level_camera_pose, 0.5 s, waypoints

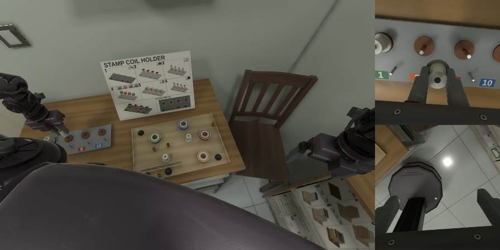R 345 433 135, 0 100 0, 93 0 -38, 110. L -563 621 351, 1 100 0, 97 -1 23, 22. Base. Head 22 58. Camera 726, 0 85 53, 100 0 0
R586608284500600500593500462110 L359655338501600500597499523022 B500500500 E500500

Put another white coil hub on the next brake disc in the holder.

L351661340500600500597500523000
